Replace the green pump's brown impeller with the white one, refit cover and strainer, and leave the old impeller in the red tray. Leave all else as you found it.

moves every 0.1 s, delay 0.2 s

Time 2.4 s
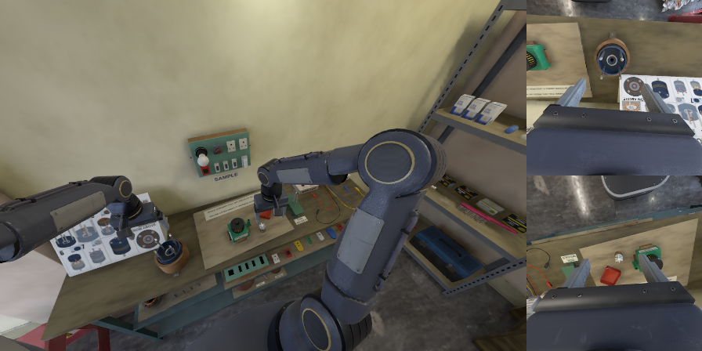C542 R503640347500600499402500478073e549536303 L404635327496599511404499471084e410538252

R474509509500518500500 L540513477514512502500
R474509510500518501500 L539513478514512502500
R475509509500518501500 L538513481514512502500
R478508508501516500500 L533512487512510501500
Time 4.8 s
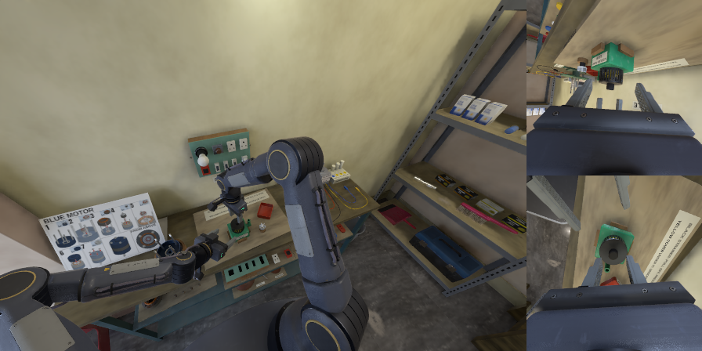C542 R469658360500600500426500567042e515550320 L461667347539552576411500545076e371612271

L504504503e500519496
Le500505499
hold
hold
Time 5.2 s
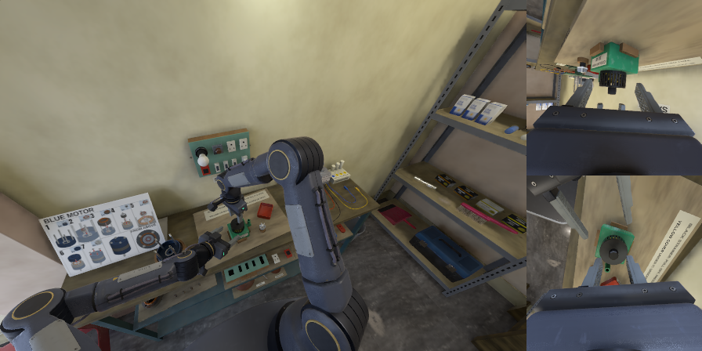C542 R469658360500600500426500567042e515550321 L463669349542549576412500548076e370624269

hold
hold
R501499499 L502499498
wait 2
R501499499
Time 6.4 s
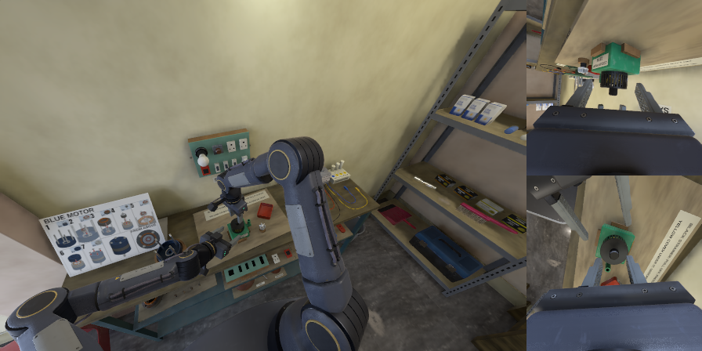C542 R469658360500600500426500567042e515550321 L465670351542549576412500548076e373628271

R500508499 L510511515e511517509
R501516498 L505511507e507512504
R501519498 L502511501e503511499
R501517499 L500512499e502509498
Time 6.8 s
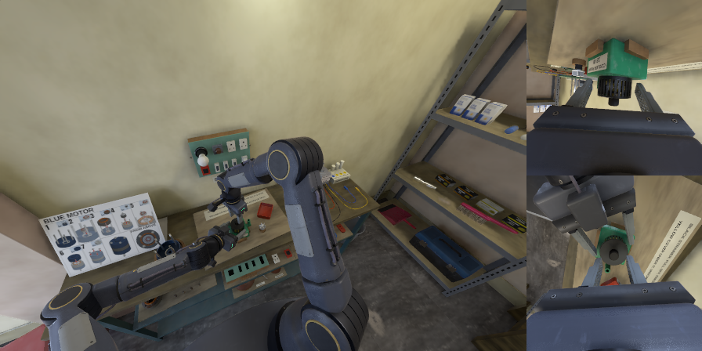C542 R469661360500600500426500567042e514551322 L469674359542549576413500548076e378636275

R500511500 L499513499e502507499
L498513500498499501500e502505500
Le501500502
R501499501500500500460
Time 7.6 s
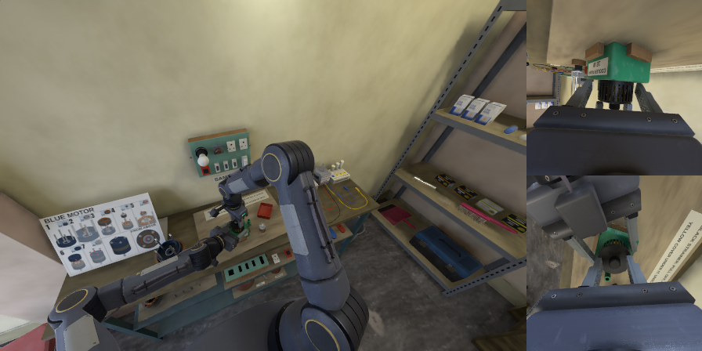C542 R469667360500600500426500567038e512554324 L470675360544545578413500549076e378639274

hold
hold
hold
hold
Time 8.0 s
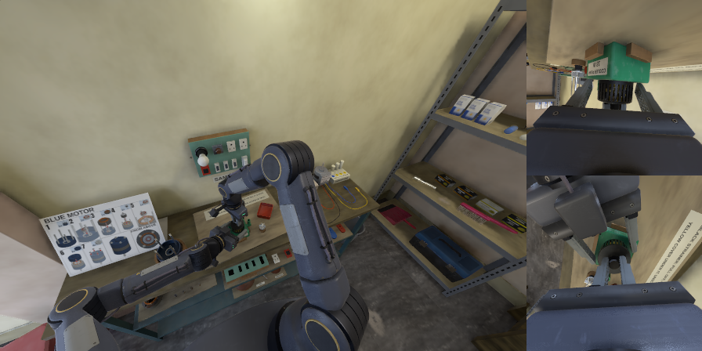C542 R469667360500600500426500567018e512554324 L470675360544545578413500549076e378639274

hold
R501495500
R501490500
R501488499
R500487499 L499512499
R500483500500503500500 L498504499
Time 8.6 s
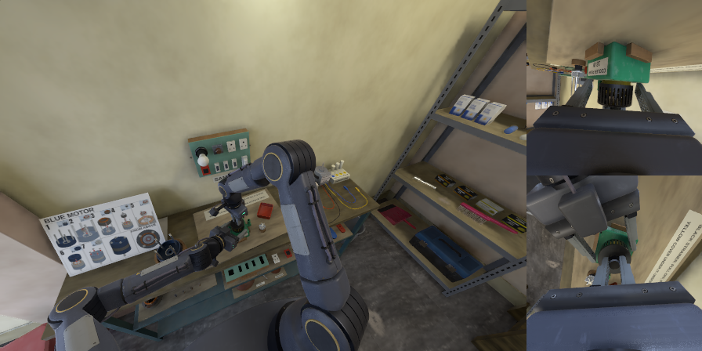C542 R469664360500600500426500567018e513552323 L470675360544545578413500549076e378639274

R498481501500507500500 L498496498
R488484502500510500500 L495491494496500503500
R476490503500512500500 L489489487495500503500
R463496505500515500500 L479493477491500505500
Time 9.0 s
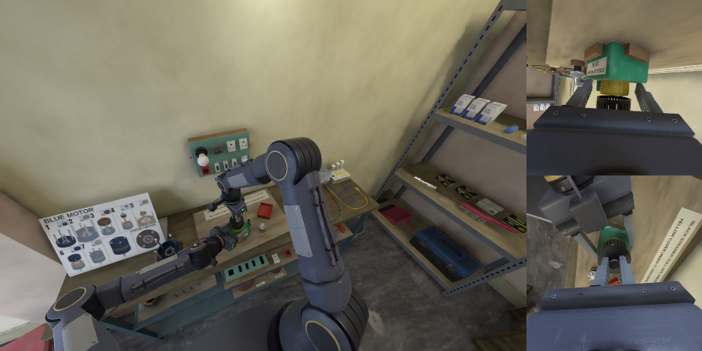C542 R468657360500600500431500572018e513549320 L469674359542548577412500548076e377634275

R456501506500517500500 L471498469488500506500
R453503507500517501500 L467504465487500507500
R455505507501517501500 L468511464487500507500
R466513506501516500500 L478522473489500506500
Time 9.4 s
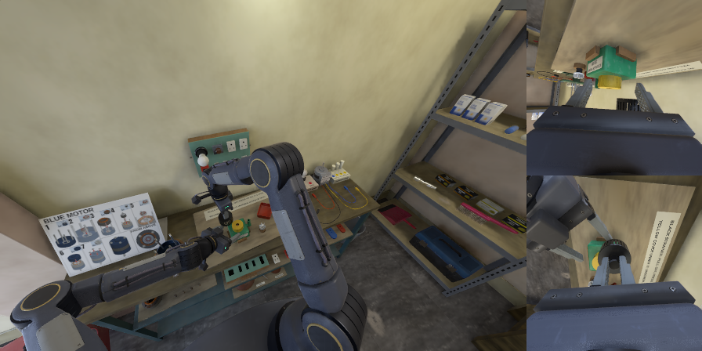C542 R451656363500600499449501586018e499557320 L459672349538561569412500548076e370614269

R476523504501516500500 L488531484492500505500
R488532502500516501500 L496529493495500503500
R496536500500515501500e489522508 L499521496
R500530500500511501500 L500515497
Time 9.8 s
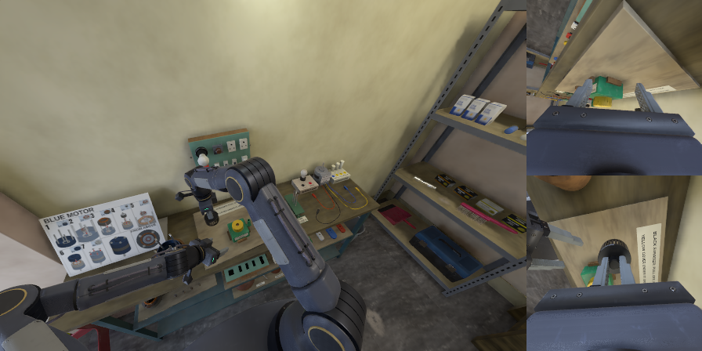C542 R438664365500600500472500596018e489567321 L450682339533573560412500548076e369612267

R501521500501506500500 L501511499
R502515500501503500500 L501506499
R501512499 L501506499
R501507500
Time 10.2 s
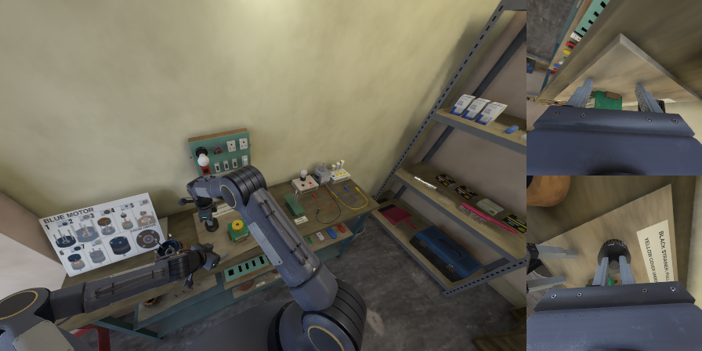C542 R437677366500600500486500599018e486573323 L450687339533573560412500548076e368616267

hold
hold
hold
R501500499500500500520
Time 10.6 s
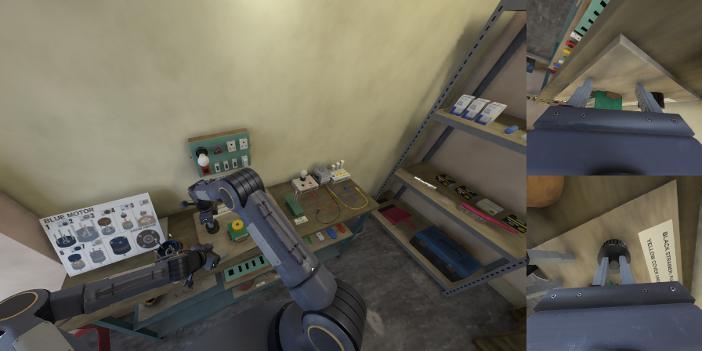C542 R437678366500600500486500599018e485574324 L450686339533573560412500548076e368616266

hold
hold
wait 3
R501495500500502500531
R501489500500505500500
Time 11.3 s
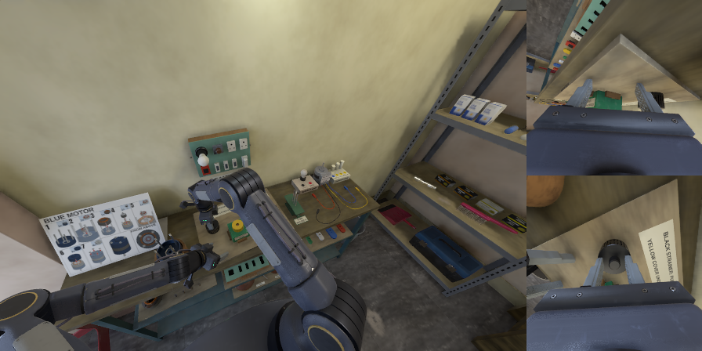C542 R437679366500600500486500599038e485574324 L450686339533573560412500548076e368616266

R502481500500509500500
R505475499500513500500
R512475498500516500500
R521482496500518500500
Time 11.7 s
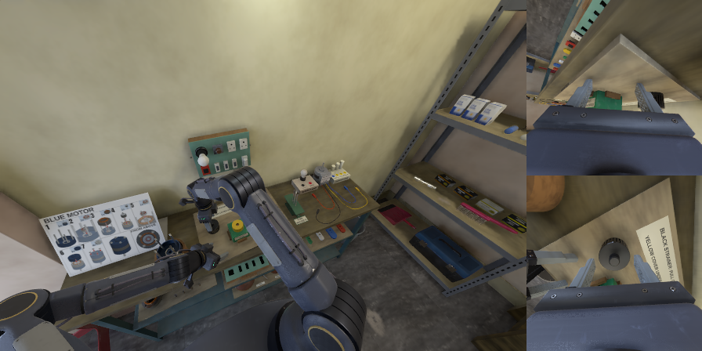C542 R438673366500600500496500600069e487570321 L450686339533573560412500548076e368616266

R530490495500519500500
R537496494500519501500
R541500493500519500500
R542501493500519500500
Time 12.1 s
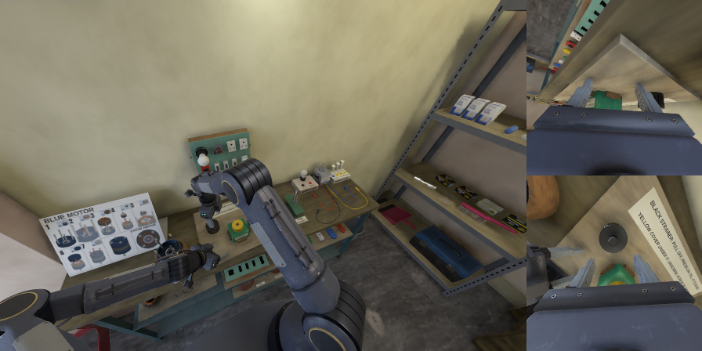C542 R447666364500600500523500597069e492560318 L450686339533573560412500548076e368616266

R536501493500517500500
R531500494500515500500
R524500495500511499500
R515500497500506500500
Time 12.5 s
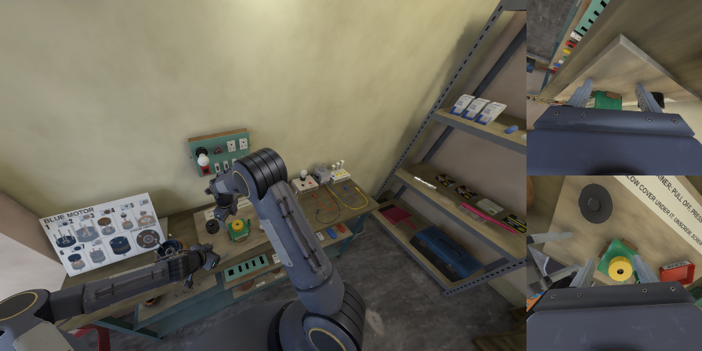C542 R464667361499600500549500587069e499553316 L450686339533573560412500548076e368616266

R507500499500503500500
hold
hold
R501508500
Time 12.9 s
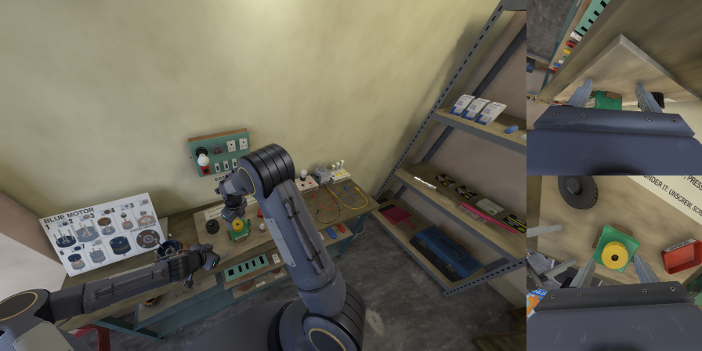C542 R469667360500600501556500583069e500552315 L450686339533573560412500548076e368616266

R501516500
R501518500499500500500
R500515500
R501509499
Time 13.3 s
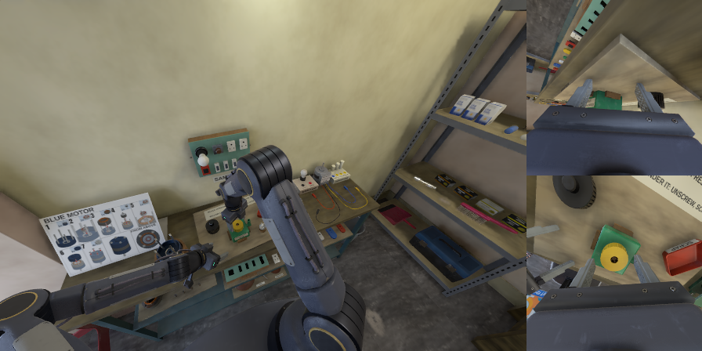C542 R469672360500600500556500583069e498555317 L450686339533573560412500548076e368616266

R501503499
hold
R500499500500500500460
R501499500500500500460
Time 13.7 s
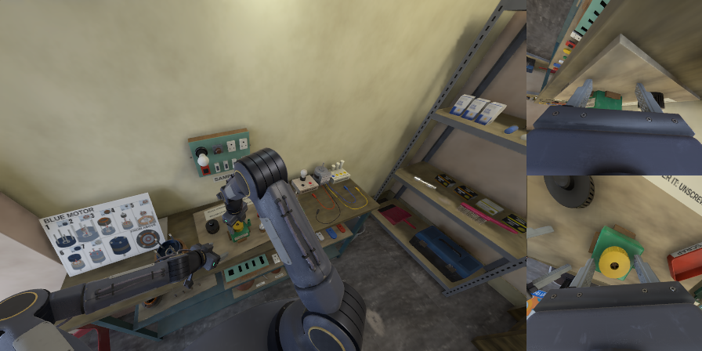C542 R469675360500600500556500583069e497556318 L450686339533573560412500548076e368616266

R501500500500500500460
hold
R501500500500500500460
R501499499500500500460
R501499499500500500490
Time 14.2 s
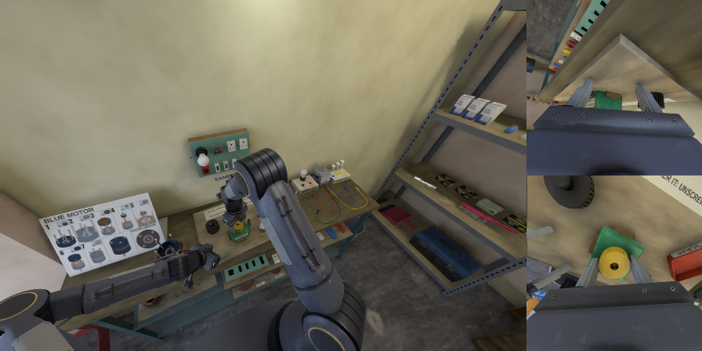C542 R469675360500600500556500583050e497557318 L450686339533573560412500548076e368616266

R501499499500500500490
R501499499500500500490
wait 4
R501499499500493500500
R501499499500484500500
R500499500500475500500
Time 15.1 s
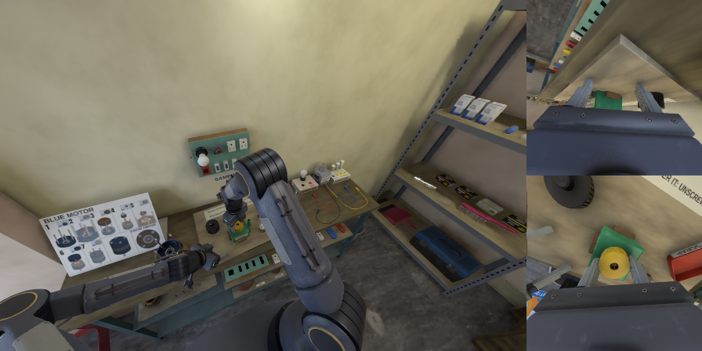C542 R469675360500600500553500585050e498556318 L450686339533573560412500548076e368616266

R501499499500466500500
R501499499500455500500
R501499499500449500500
R501499499500446501500
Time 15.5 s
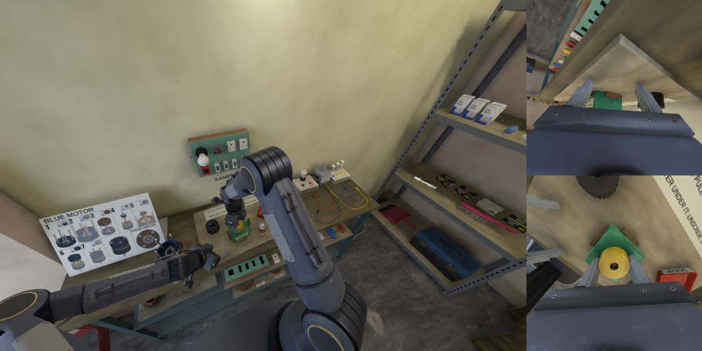C542 R469675360500600500507500600050e502557321 L450686339533573560412500548076e368616266

R501499499500445500500
R501499499500444500500e520505515
R501499499499445501500
R501499499499445500500
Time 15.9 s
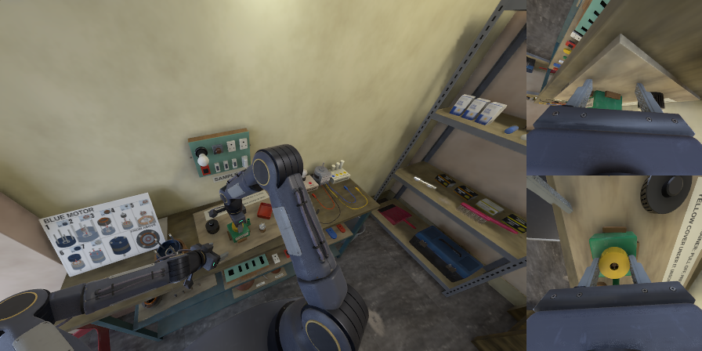C542 R469675360500600500424500566050e509558327 L450686339533573560412500548076e368616266

R501499499500445500500
R500499499499444500500
R500499499499444500500
R500499499500445500500
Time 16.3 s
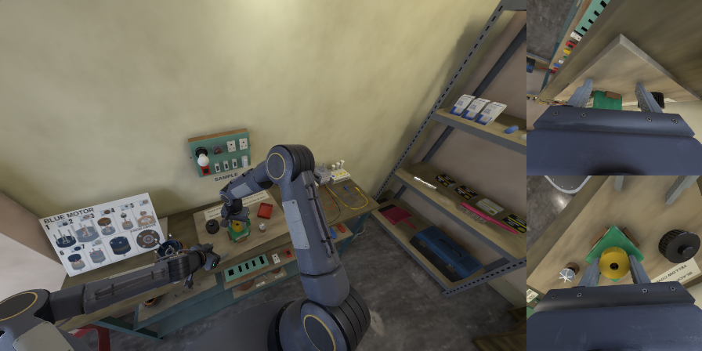C542 R469675360500600500401500489050e516560332 L450686339533573560412500548076e368616266

R500499499500444500500
R500499499499445500500
R500499499499446500500e515512511
R500499499500446500500
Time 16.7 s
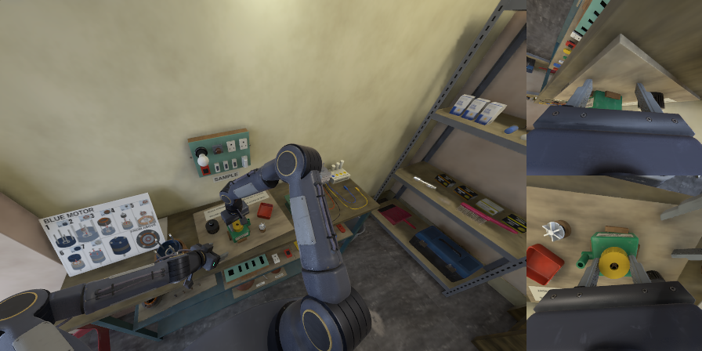C542 R469675360500600500434500425050e522564336 L450686339533573560412500548076e368616266

R500499499500445500500
R500499499500444500500
R500499499500445500500
R500499499500445500500
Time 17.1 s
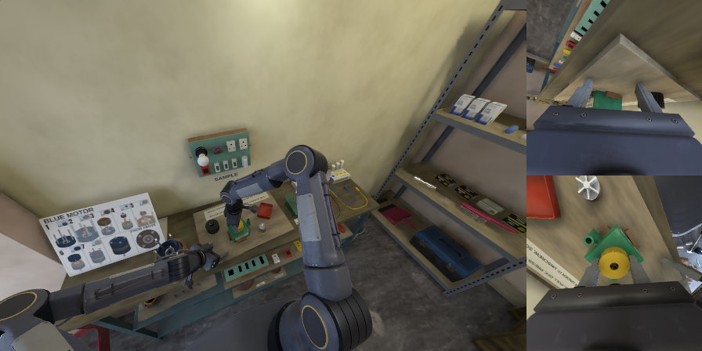C542 R469674360500600501510501400050e528568339 L450686339533573560412500548076e368615266

R500499499500444500500e511514509
R500499499500446500500
R500499499500445500500
R500499499500445500500
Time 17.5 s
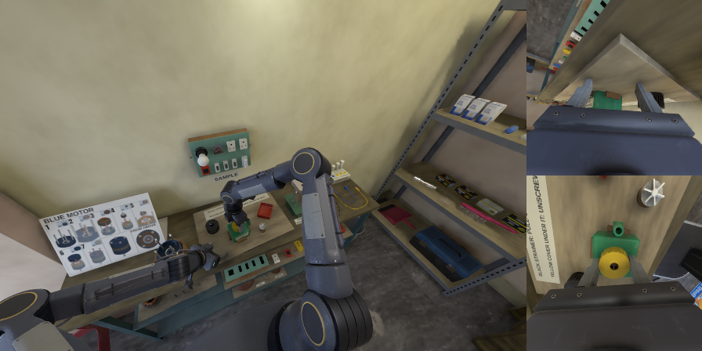C542 R469675360500600500580500440050e533573343 L450687339533573560412500548076e368616266

R500499499500446500500
R500499499500445500500e508513506
R500499499500446500500
R500499499500453500500
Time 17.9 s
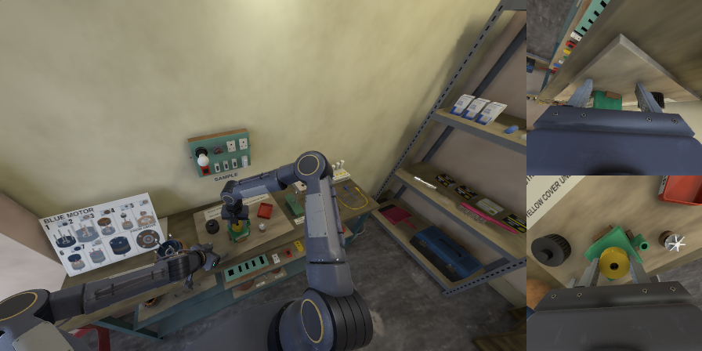C542 R469674360500600500598500518050e536578345 L450687339533573560412500548076e368616266

R500499499500462500512
R500499499500477500500
R500499499500492500500
hold
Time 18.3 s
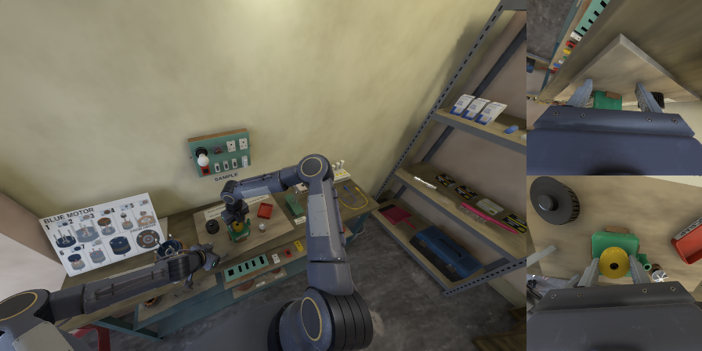C542 R469674360500600500574500567050e538581346 L450687339533573560412500548076e368616266

hold
hold
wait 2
R501500500500518500500e500500500
R501500500500537500500
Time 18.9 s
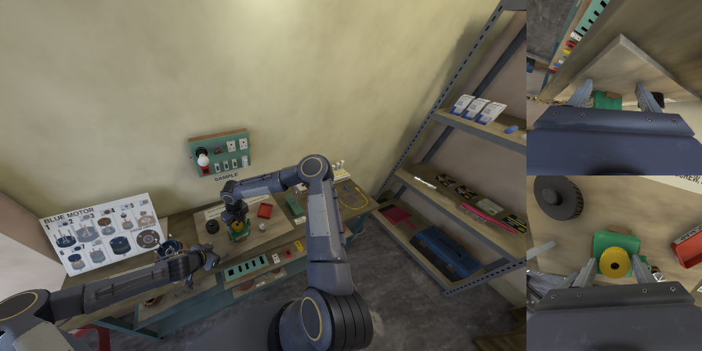C542 R469674360500600500573500568062e538581346 L450687339533573560412500548076e368616266

R501500499500548500500
R500499499500552500500
R500499500500555500500
R501499500500555500500e493491496
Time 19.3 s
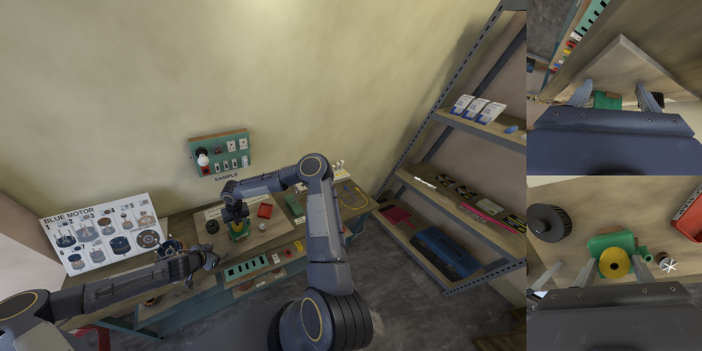C542 R469675360500600500598500518062e535577345 L450687339533573560412500548076e368616266

R501499500500555500500
R501500499500555500500
R501500499500555499500
R500499500500556499500e490491494
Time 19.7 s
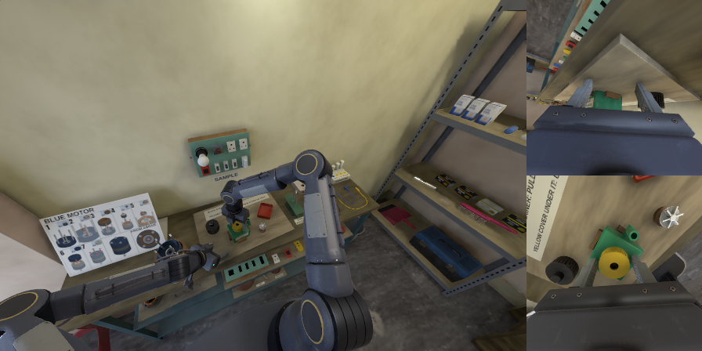C542 R469675360500600500574500433062e532573342 L450687339533573560412500548076e368616266

R500499500500555500500
R501500499500555500500
R501499499500555500500
R500499500500555500500
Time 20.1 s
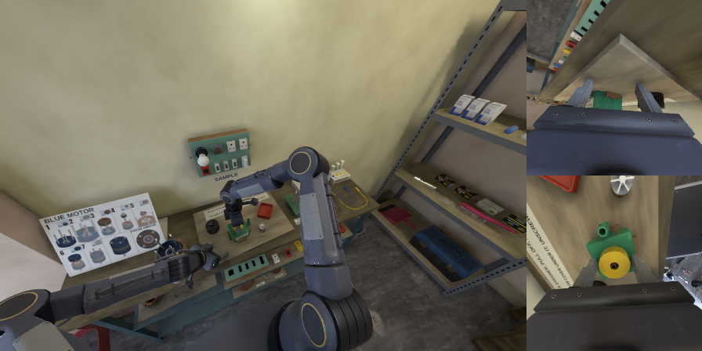C542 R469675360500600500500500400062e527568339 L450687339533573560412500548076e368616266

R501499500500556500500
R501500499500555500500e489492492
R500500499500556500500
R501499500500555500500
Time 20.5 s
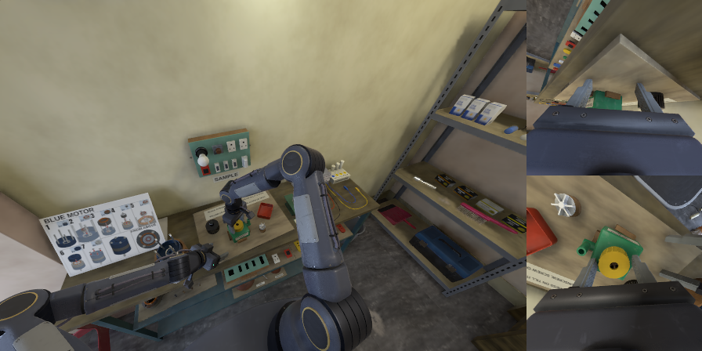C542 R469674360500600500433500426062e522564336 L450687339533573560412500548076e368616266

R501499500500556500500
R501500499500556500500
R500500499500555500500e486494491
R501499499500555500500
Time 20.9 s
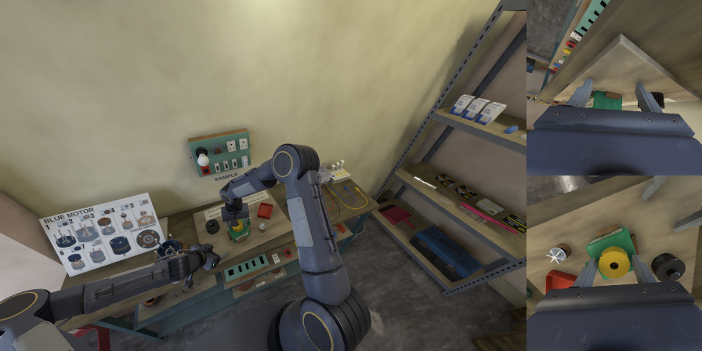C542 R469674360500600500400500499062e515560331 L450686339533573560412500548076e368616266

R501499500500555500500
R501500500500555500500
R501500500500555500500
R501499500500555500500e484498489
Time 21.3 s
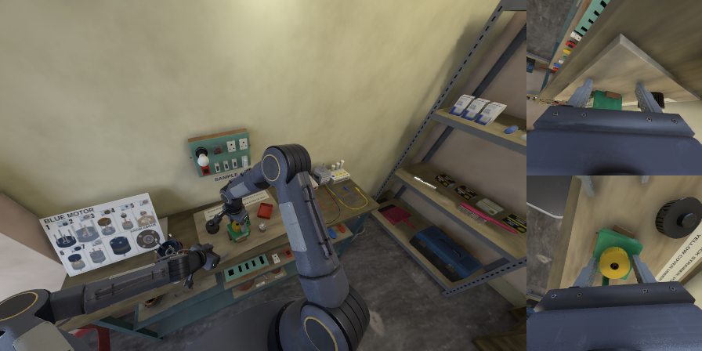C542 R469675360500600500440500580062e509557326 L450687339533573560412500548076e368616266

R500499500500555500500
R500500500500554500500
R501500499500550499500
R501499499500543499500
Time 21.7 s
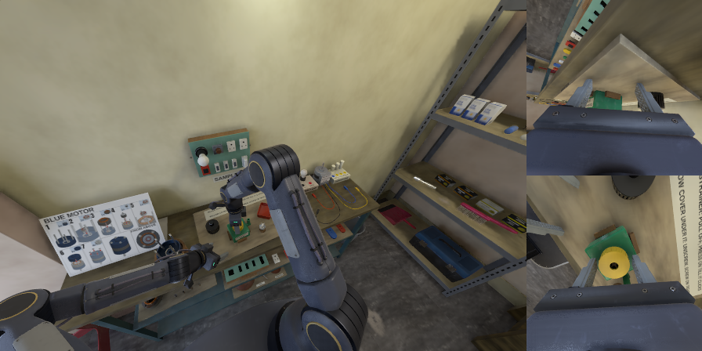C542 R469674360500600500519500598062e501556321 L450686339533573560412500548076e368616266

R501499500501525500500
hold
R501500499500501500500
R500500499500500500460
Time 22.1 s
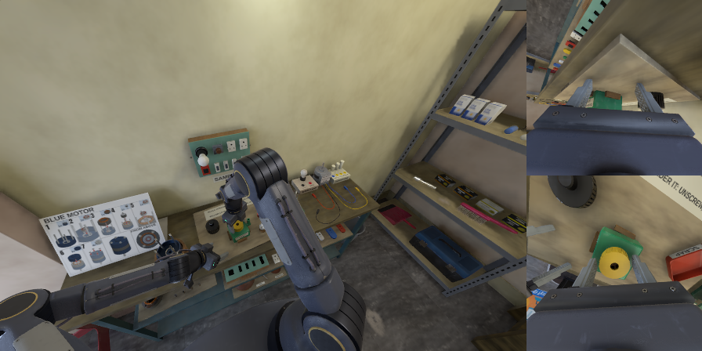C542 R469674360500600500556500583062e497556318 L450686339533573560412500548076e368616266

R500500500500500500460
R501499500500500500460
hold
R501500499500499500460
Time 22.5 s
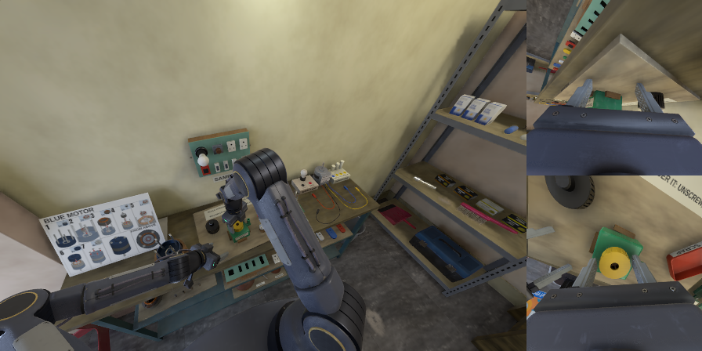C542 R469674360500600500556500583058e497556318 L450686339533573560412500548076e368616266

R501500499500499500490
R501500499500500500490
R501500499500500500490
hold
